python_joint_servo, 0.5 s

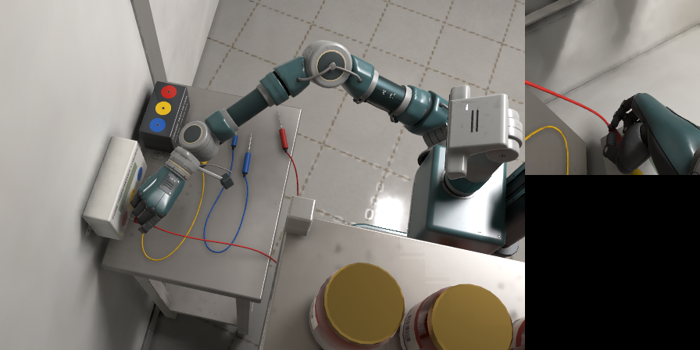R joints 114 6 -128 64 -130 -22 -133, 695 210 99, 50 51 -70, -1 81 58, 2, tips 17 35 106, 19 57 108, 6 45 62, -10 44 56, -22 42 51. Torso joints 518. Base. Camera 392 529 1211, 6 -41 -91, -98 -22 3
arm.servo_j([1.992, 0.097, -2.230, 1.124, -2.261, -0.378, -2.313])
arm.gripper.move(0.002)
arm.move_thumb(0.017, 0.035, 0.106)
arm.move_index(0.019, 0.057, 0.108)
arm.move_middle(0.006, 0.045, 0.062)
arm.move_ring(-0.010, 0.044, 0.056)
arm.move_little(-0.022, 0.042, 0.051)
torso.move(0.518)
base.move(0.000, 0.000, 0.000)

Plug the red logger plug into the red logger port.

arm.servo_j([1.964, 0.030, -2.281, 0.977, -2.360, -0.475, -2.131])
arm.gripper.move(0.000)
arm.move_thumb(0.019, 0.044, 0.102)
arm.move_index(0.020, 0.048, 0.103)
arm.move_middle(0.006, 0.045, 0.063)
arm.move_little(-0.021, 0.041, 0.050)
